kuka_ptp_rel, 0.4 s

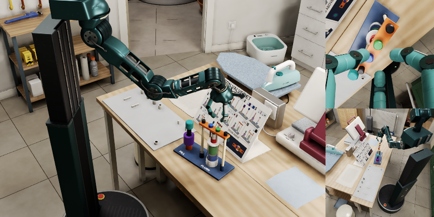R joints 10 44 76 36 -99 127, 617 -30 317, 0 0 -100, -57 -82 0, 36, tips 0 -26 152, 22 13 152, -23 13 152. Torso joints 836. Base. Camera 620 -1556 1431, -14 80 -58, 99 16 -1

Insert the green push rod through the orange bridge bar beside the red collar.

PTP_REL {A1 1.04, A2 3.99, A3 0.09, A4 0.71, A5 -3.30, A6 1.71}
GRIP(49.7)
SET_thumb({thumb_x 0.0, thumb_y -1.0, thumb_z 0.0})
SET_index({index_x 1.3, index_y 1.2, index_z 0.0})
SET_middle({middle_x -0.5, middle_y 1.3, middle_z 0.0})
